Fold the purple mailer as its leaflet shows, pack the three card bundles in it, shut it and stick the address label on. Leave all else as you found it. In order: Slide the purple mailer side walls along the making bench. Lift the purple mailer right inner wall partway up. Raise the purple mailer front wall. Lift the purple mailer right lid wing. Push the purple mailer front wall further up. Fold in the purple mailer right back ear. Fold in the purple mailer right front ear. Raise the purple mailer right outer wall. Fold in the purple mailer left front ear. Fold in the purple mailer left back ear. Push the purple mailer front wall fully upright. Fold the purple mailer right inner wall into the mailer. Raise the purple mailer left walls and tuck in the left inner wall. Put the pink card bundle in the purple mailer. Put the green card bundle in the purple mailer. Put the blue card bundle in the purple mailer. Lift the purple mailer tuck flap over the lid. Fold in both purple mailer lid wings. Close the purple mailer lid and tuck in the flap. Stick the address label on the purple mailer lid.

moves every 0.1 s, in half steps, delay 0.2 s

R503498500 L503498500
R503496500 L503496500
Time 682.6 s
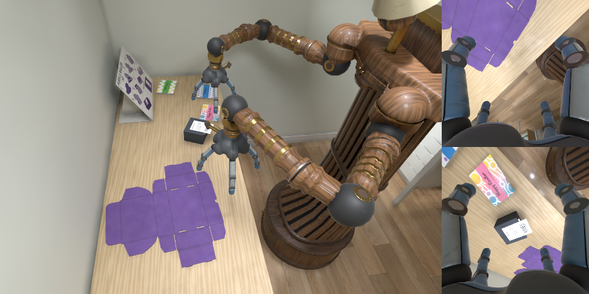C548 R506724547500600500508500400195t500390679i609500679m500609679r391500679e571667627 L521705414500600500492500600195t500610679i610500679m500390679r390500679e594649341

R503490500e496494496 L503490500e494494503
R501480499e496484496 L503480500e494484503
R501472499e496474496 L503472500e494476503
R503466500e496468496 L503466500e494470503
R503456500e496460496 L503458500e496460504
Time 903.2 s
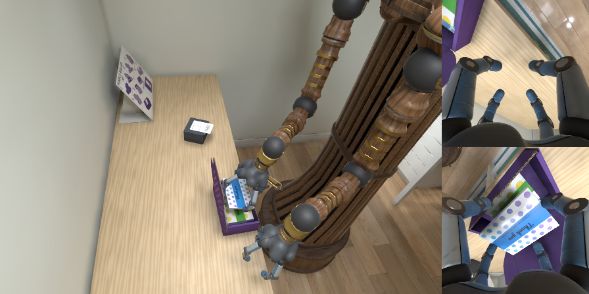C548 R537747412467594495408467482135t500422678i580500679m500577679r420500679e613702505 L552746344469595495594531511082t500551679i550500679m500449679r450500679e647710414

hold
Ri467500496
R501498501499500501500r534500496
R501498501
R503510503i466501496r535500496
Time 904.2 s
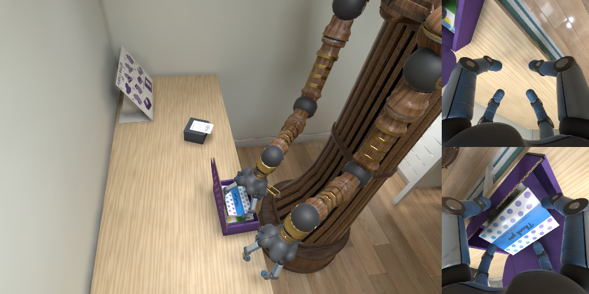C548 R537758411467594494408466482135t500422678i579501679m500577679r420500679e613702505 L552746344469595495594531511082t500551679i550500679m500449679r450500679e647710414

R503518503r537500495
R503516503i463500495
R501514501r538500495
R501510501
R500506503t500494500i468499497m500507500r532500497
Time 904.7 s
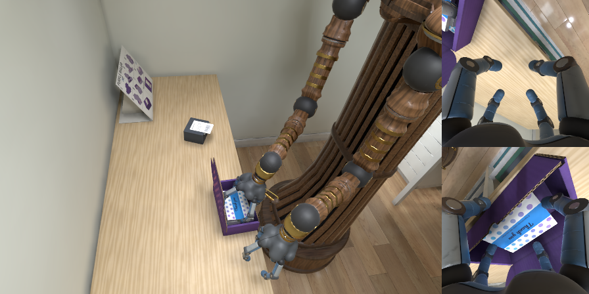C548 R537766411467594493408466482135t500422678i579500679m500577679r421500679e613702505 L552746344469595495594531511082t500551679i550500679m500449679r450500679e647710414

Rt500490500i473500499m500511500r527501499
Ri475499499r526501499
Ri476500499r524501500
Ri478499500m500504499r523500500
Ri479499500m500505499r521500500
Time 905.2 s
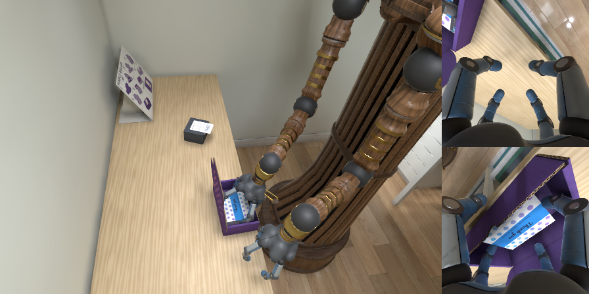C548 R537767411467594493408466482152t500413679i580500679m500584680r420500679e613702505 L552746344469595495594531511082t500551679i550500679m500449679r450500679e647710414

Ri481499501r520500501
Ri482499501m500505499r518500501
R500502503500498500500i484499501m500505499r517500501
Ri485499500m500505499r515500500
R500502503i486499500m500505499r514500500
Ri488498500m500505499r512500500
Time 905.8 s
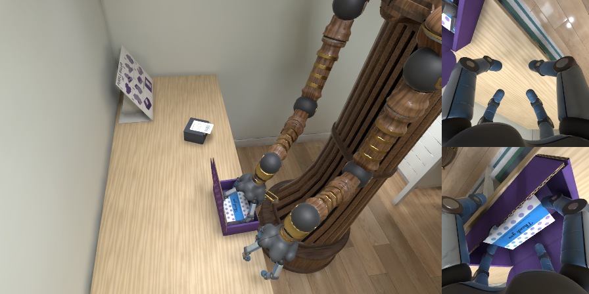C548 R537767411467594493408466481155t500413679i580501680m500587679r420500680e613702506 L552746344469595495594531511082t500551679i550500679m500449679r450500679e647710414

Ri489498500r510500500
Ri491498500m500505499r509500500
Ri492498500r508500500
Ri494498500m500505499r506500500
Ri495498500r505500500
Ri496498500r504499500
Ri498499500m501505500r503499500
Ri499499500r501499500
Ri500499500r500499500
Ri501499500r499500500
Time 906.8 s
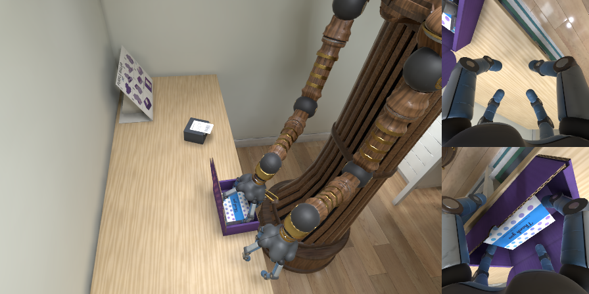C548 R537767411466594493408466481156t500413679i581500680m500588679r419500680e614702506 L552746344469595495594531511082t500551679i550500679m500449679r450500679e647710414

Ri502499500r498500500
Ri502500499r497500499
Ri504501499r496500499
Rm500502499r496500499
Ri504501500m499501500r497500500
Ri504501500
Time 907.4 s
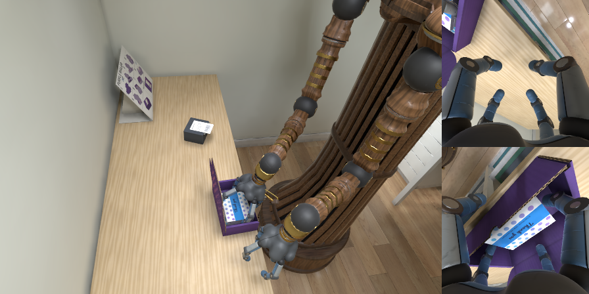C548 R537767411466594493408466481158t500413679i584499679m501590679r416500679e614703506 L552746344469595495594531511082t500551679i550500679m500449679r450500679e647710414

Rm499500500
Ri504500500
Rm499500500
Rm499500500
Rm500499500
R503498503i502500499m500499500
hold
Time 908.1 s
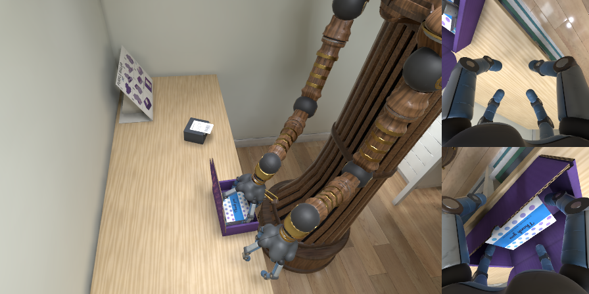C548 R537767411467594493408466481157t500413679i588500679m500589679r412500679e613702506 L552746344469595495594531511082t500551679i550500679m500449679r450500679e647710414

Rm500499500
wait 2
R510500501
R516504501500500503500
R516508501
R514510503
R510510501
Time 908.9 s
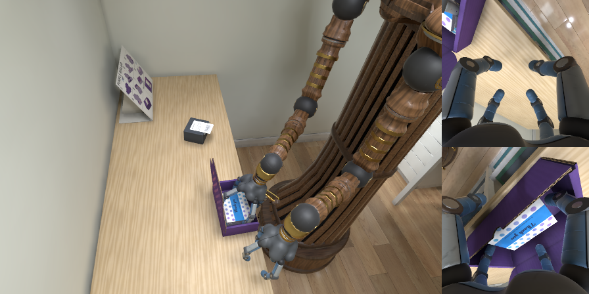C548 R538768411466594493408465481156t500413679i588501679m500588679r412500679e614703506 L552746344469595495594531511082t500551679i550500679m500449679r450500679e647710414

R504508501
Ri502499499
hold
Rt500503500i498499500m500497500r503500500
Rt500508500i494500500m500491500r508500500
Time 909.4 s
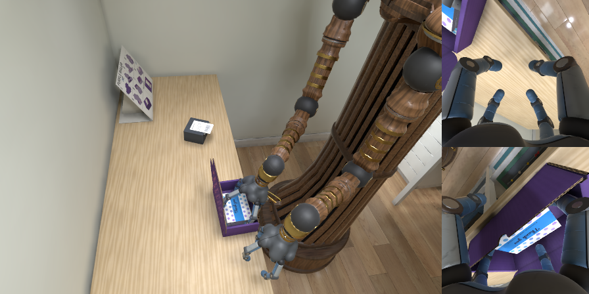C548 R540770411466594493408465481156t500413679i588500678m500588679r413500679e615703507 L552746344469595495594531511082t500551679i550500679m500449679r450500679e647710414

Rt500510500m500494500r505500500
Rt500502500i494500500m500494500r505500500
Rt500499500i499500500m500495500r505500500
Rt500499500
Rt500502500r499500500
Rt500504500r499500500
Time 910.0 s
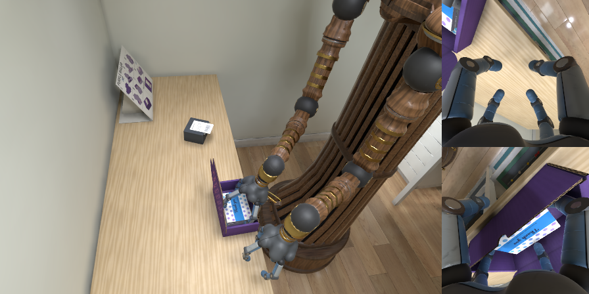C548 R540770411466594493408465481141t500419679i583500678m500580679r419500679e615703507 L552746344469595495594531511082t500551679i550500679m500449679r450500679e647710414

Ri490500501m500492500r509500500
Rt500510500i479500500m500481499r521500499
Rt500518499i467500497m500470496r532500496
Rt500517499i467500497m500475496r533500496
Rt500491500i496501500m500515501r502501500
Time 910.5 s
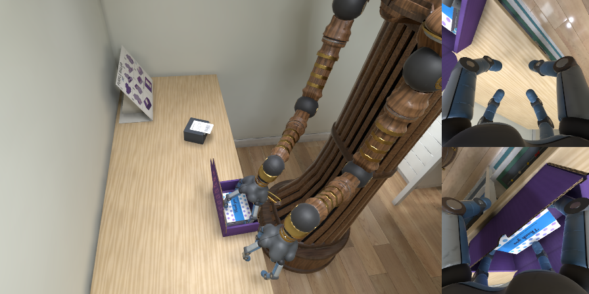C548 R540770411466594493408465481126t500425679i581500679m500570678r421500679e615703507 L552746344469595495594531511082t500551679i550500679m500449679r450500679e647710414

Rt500484501i495502500m500523502r502502500
Rt500483500i494501500m501527501
Rt500495500i493501500m500509500r504501500
Rt500501500i493501500m500498500r506501500
R496496501i492501500
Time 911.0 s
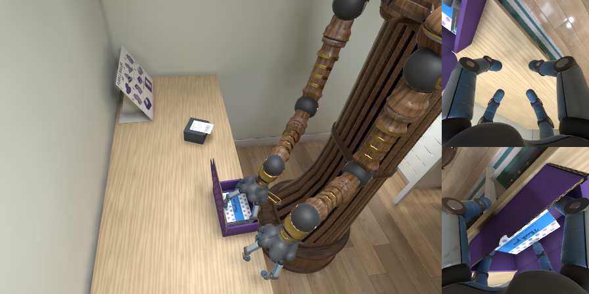C548 R540770411465594493408465481139t500421679i581500679m500580679r419500679e615703507 L552746344469595495594531511082t500551679i550500679m500449679r450500679e647710414

R492496500i491500500m500496500r507500500
R492496500t500501500r508500500
R494498500t500495500i496500501m500504500r503500501
R497498500t500490500i502500501m500510500r497500501
Ri504501501m500509500r496501501
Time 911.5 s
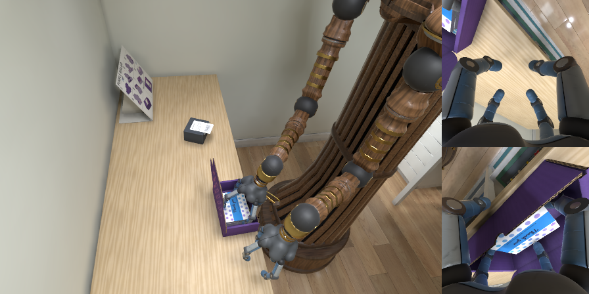C548 R538770411466594493408465481136t500422679i580500679m500578679r419500679e614703506 L552746344469595495594531511082t500551679i550500679m500449679r450500679e647710414

Ri505501501r496501501
Ri505500500r496500500
hold
Ri502499499
Rr499500499
hold
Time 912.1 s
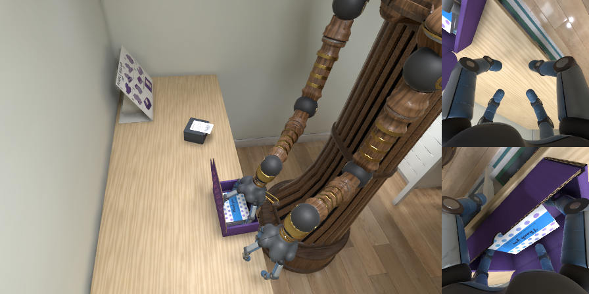C548 R538770411466594493408465481155t500413679i587500679m500587679r413500680e614703506 L552746344469595495594531511082t500551679i550500679m500449679r450500679e647710414

hold
R501478501
R501454501
R503438503
R503430503t500503500i498500500m500498500r503500500
R503422503t500509500i492500500m500492500r509500500
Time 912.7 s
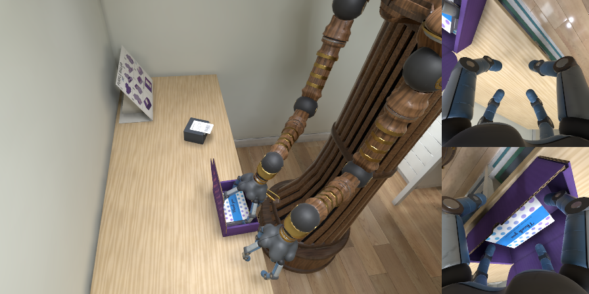C548 R538763411466594493408465481155t500413679i587500679m500587679r412500679e614703506 L552746344469595495594531511082t500551679i550500679m500449679r450500679e647710414

R506422503t500512500i488500500m500488500r512500500
R503450503i488500500m500488500r512500500
Rt500505500i488500500m500488500r512500500
Rt500503500i488500500m500488500r512500500
R501498501t500505500i488500500m500488500r512500500
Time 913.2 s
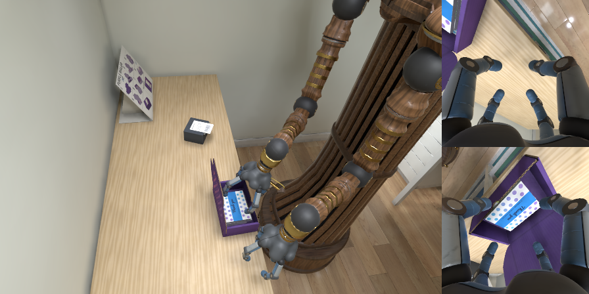C548 R538747411466594493408465481129t500425679i573500679m500573679r427500679e613702505 L552746344469595495594531511082t500551679i550500679m500449679r450500679e647710414

Rt500507500i488500500m500488500r512500500
Rt500511500i488500500m500488500r512500500
Rt500512500i488500500m500488500r512500500
Rt500512500i495500500m500495500r505500500
R501490501t500512500i496500500m500496500r504500500e503490494 L503490503e496492499
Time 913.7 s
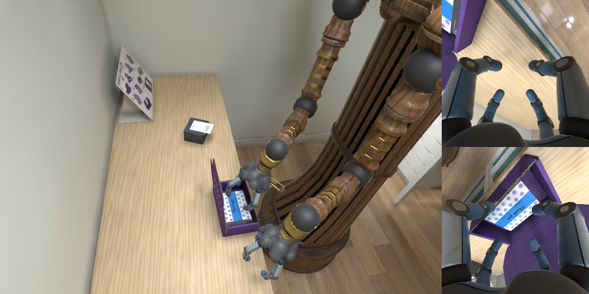C548 R538747411466594493408465481102t500435679i557500679m500557679r443500679e613702505 L552746344469595495594531511082t500551679i550500679m500449679r450500679e647710414

R501476501t500504499i492500498m500492498r507500498e503476494 L503476503e496478499
R501462501t500501500i498500500m500498500r501500500e500464497 L500462503e496464499
R501452504t500502500i497500500m500498500r502500500e497458497 L500452503e493458499
R501446504t500511498i489500497m500489497r511500497e496456496 L503446503e491458497
R501454501t500502500i502500500m500502500r499500500e496458496 L501452504e493460499
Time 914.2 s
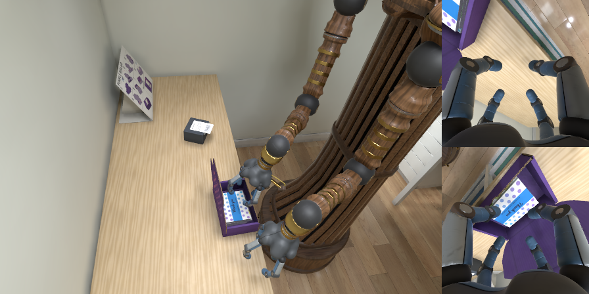C548 R538741411465594493408465481083t500446679i549500678m500549678r450500678e614698504 L552740344469595495594531511082t500551679i550500679m500449679r450500679e647706414

R501462501t500499501m500504501e497460497 L501460501e496460499
R503462503r493500502e499460499 L500460503e496460499
R503458503e499458499 L503458500e496460499
R503460503e497458497 L501458501e496460499
R501464504e499458499 L503464503e497460500
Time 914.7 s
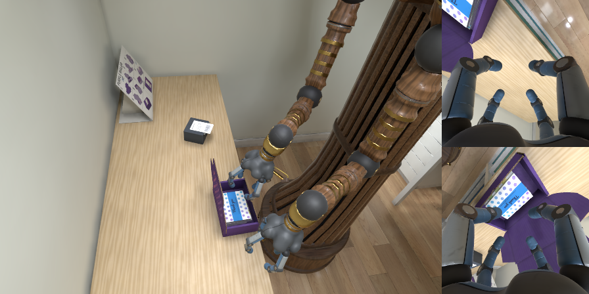C548 R538729411466594493408465481081t500449679i550500678m500550679r450500678e613686504 L552728344470595495594531511082t500551679i550500679m500449679r450500679e647694414

R500476503e500464500 L503476503e500464500
R501490501
hold
L501498501
hold
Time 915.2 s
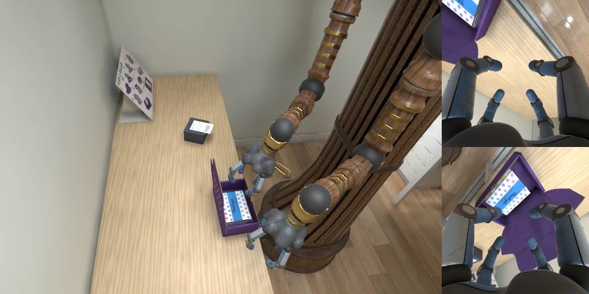C548 R538723411466594494408465481082t500449679i551500678m500550679r449500679e614677504 L552722344470595495594531511082t500551679i550500679m500449679r450500679e648685415

hold
B500501500
B497507500
B493517500
B488527499
B484535499
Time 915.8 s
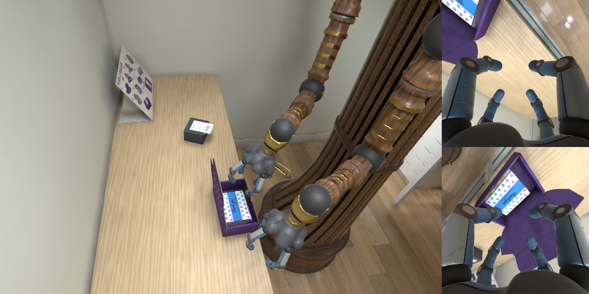C548 R539723410466594493408465481082t500449679i551500678m500550679r449500679e614678503 L552722344470595495594531511082t500551679i550500679m500449679r450500679e648686413

B481543499
B480548499
B478550499
B478550499
B479549499
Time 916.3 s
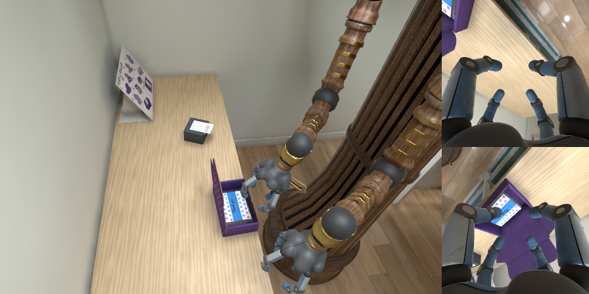C548 R553722389465594494408465481082t500449679i551500678m500550679r449500679e630677479 L566722322469595495594531511082t500551679i550500679m500449679r450500679e663686389

B481545499
B483539500
L500496506 B486532500
B490523500
B495513500
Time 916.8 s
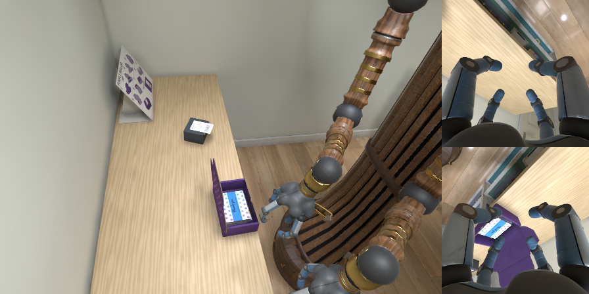C548 R566723368465594494408465482082t500449679i551500678m500550679r449500679e641678461 L579722301469595496594531511082t500551679i550500679m500449679r450500679e675686371

hold
hold
hold
hold
hold
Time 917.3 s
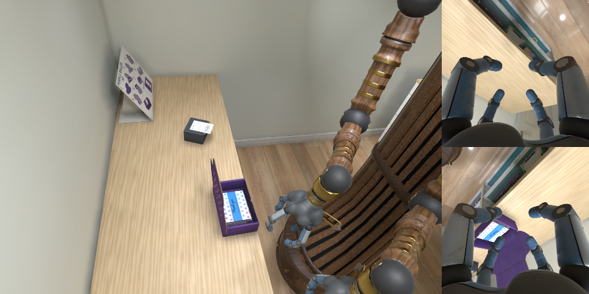C548 R569723362466594494408465482082t500449679i551500678m500550679r449500679e645678455 L582722296469595495595531511082t500551679i550500679m500449679r450500679e678686365

hold
hold
hold
hold
hold
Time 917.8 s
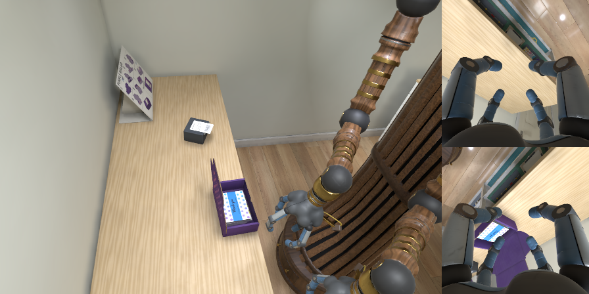C548 R569723362465594494408465481082t500449679i551500678m500550679r449500679e645677455 L583722295469595495594531511082t500551679i550500679m500449679r450500679e678686365

R473484516503492506500 L489502520493512502500
R447468529509484511500 L474506536485526504500
R437464536510482513500 L467508543482530505500
R436466538509482511500 L468506544482530505500
R436468538509482511500 L470508543482530505500
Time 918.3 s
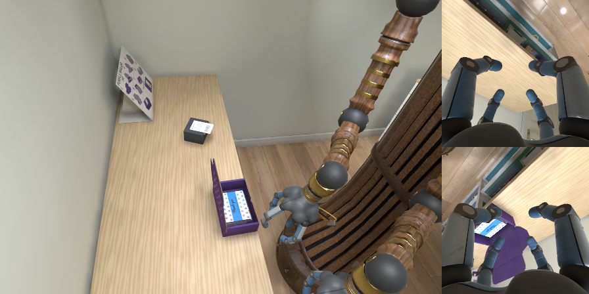C548 R563719365462592494411462475082t500449679i551500678m500550679r449500679e643677456 L579723299468594493595532500082t500551679i550500679m500449679r450500679e681686366

R436468538509484511500 L468508542480530506500
R437468536509486511500 L470508543482528505500
R437468536507484510500 L471506541483528506500
R438468538507484510500 L468506542483530506500
R437468539507486510500 L470508543482530505500
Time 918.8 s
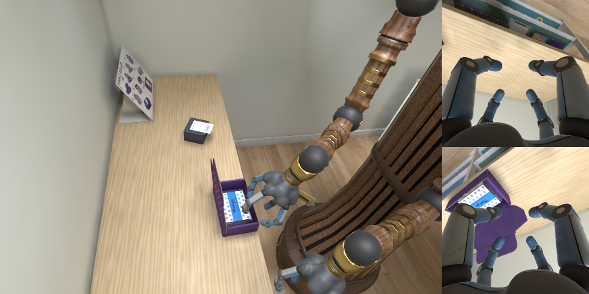C548 R544710375454589495421457457082t500449679i551500678m500550679r449500679e639677457 L570725310462591487589533468082t500551679i550500679m500449679r450500679e686686367

R434468539509486508500 L470508543482530505500
R434470539507484507500 L468508542483530506500
R437472539506484508500 L468508542483528506500
R436474541507484510500 L470508543482528505500
R434476542507482510500 L471508541482530505500
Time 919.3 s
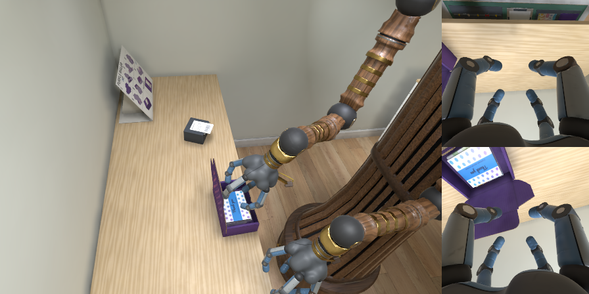C548 R526702385449586494432455442082t500449679i551500678m500550679r449500679e632675459 L560728321453587484573528438082t500551679i550500679m500449679r450500679e690686368

R436478543507482510500 L471508541483530506500
R436484543507482510500 L470508540483528506500
R436488543507482510500 L470508540483528506500
R441494543506482508500 L470506543482530505500
R450502540507484507500 L470508543482530505500
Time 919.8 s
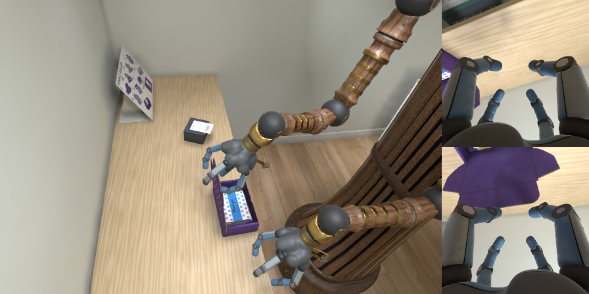C548 R507696396443582491447455428082t500449679i551500678m500550679r449500679e626674462 L551731332445582484552518416082t500551679i550500679m500449679r450500679e690686368

R472512532504490507500 L471508541483530506500
R493520521501494504500 L474506536483526506500
R503514511 L485502524490516504500
hold
hold
